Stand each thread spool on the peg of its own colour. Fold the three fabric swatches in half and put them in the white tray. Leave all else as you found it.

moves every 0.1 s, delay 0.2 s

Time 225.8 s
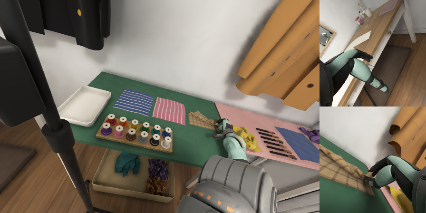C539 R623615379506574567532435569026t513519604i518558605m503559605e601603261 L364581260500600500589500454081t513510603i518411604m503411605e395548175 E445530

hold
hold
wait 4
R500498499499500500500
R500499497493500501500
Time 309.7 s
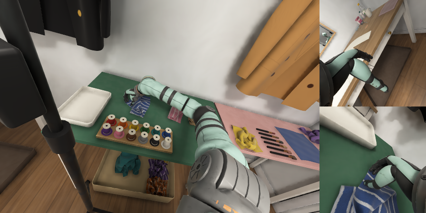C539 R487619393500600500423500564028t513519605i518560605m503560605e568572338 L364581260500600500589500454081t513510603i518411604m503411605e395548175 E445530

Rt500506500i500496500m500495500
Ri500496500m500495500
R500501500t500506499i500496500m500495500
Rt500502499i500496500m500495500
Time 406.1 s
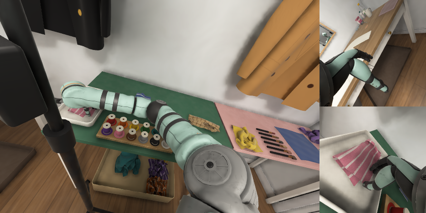C539 R448618363501600503508497600036t513515604i518563605m503564605e521577338 L365580260500600500589500454081t513510603i518411604m503411605e395548175 E445530

R501500501
R501501501i500495500
R501501501t500504500i500495500m500496500
R501501501t500503500i500495500m500496500
R501501501t500503500i500495500
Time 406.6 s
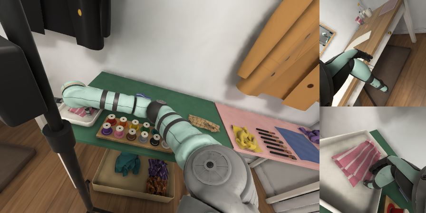C539 R448618364501600503508497600027t513520604i518559605m503560605e521577338 L365580260500600500589500454081t513510603i518411604m503411605e395548175 E445530

R501501501t500503500i500495500m500496500
R501501501t500503500i500495500m500496500
Rt500504500i500495500m500496500
R501502501i500494500m500496500
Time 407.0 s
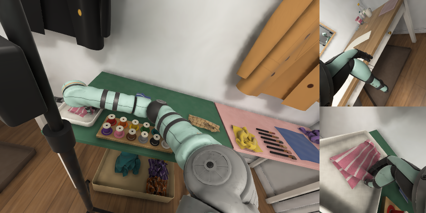C539 R448618365501600503508497600020t513523604i518555605m503556605e521577338 L365581260500600500589500454081t513510603i518411604m503411605e395548175 E445530

R501501501t500504500i500494500m500496500
R501501501t500504500i500494500m500496500
R501502501i500494499m500496500
R501501501t500504500i500494499m500496500
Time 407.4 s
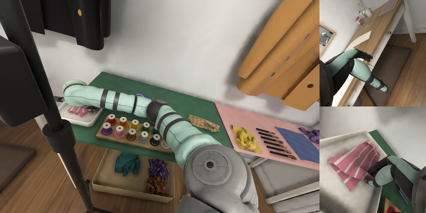C539 R448618366501600503508497600011t513527604i518549606m503551605e521577338 L365581260500600500589500454081t513510603i518411604m503411605e395548175 E445530

Rt500504500i500495499m500496500
Rt500505500i500495500m500496500
R501501499t500506500i500501500m500496500
Rt500507499m500495500
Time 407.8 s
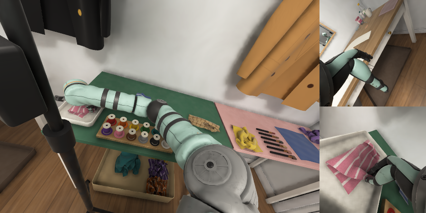C539 R448618366501600503508497600004t513529605i518544605m503546605e521576338 L365581260500600500589500454081t513510603i518411604m503411605e395548175 E445530

Rt500507499m500495500
R501501499t500507500m500495500
Rt501506498i500497499m500498499
Rt502515495i499491497m501495497
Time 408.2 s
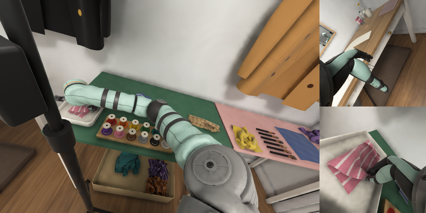C539 R448618366501600503508497600000t512532606i518546605m503542606e521576338 L365580260500600500589500454081t513510603i518411604m503411605e395548175 E445530

Rt503522490i498485494m501492495
Rt503524489i498484494m501491495
hold
hold
